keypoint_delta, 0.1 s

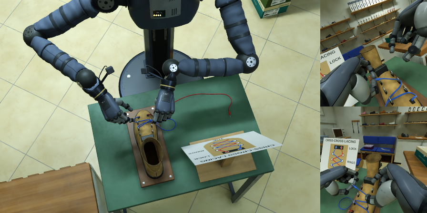R -121 1402 578, 66 75 -1, 21 -20 -96, 22, tips 15 19 125, 15 67 126, 7 43 74, -10 41 66, -22 39 59. L -31 1456 575, -28 85 -44, -2 45 89, 0, tips 17 -37 107, 21 -53 109, 7 -45 63, -10 -43 56, -22 -42 51. Base. Camera 1589, -1 92 40, 100 1 0

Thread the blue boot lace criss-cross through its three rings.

R508495498502497493498503514t500510500i500495500m500500500r500500500l500500500 L510503505484488487485486488t501493496i500508495m500500500r500501500l501501500 B500500500
